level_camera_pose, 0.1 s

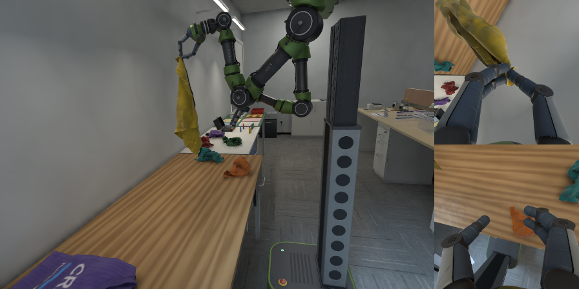R 83 285 1481, -53 84 -14, -1 16 99, 58, tips 0 -38 146, 12 37 147, -12 37 147. L -156 -112 1219, -65 74 16, -74 -58 -33, 0, tips 0 8 144, 12 -4 147, -12 -6 145. Base. Camera 1411, -2 27 96, 100 6 0
R521571620447584486499516599058t500500500i500500500m500500500 L461472555435574516426442467000t500500500i500500500m500500500 B500500500

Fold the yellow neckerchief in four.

R520572615439576478486517598059i500501500 Lt500479489i500518491m500513494
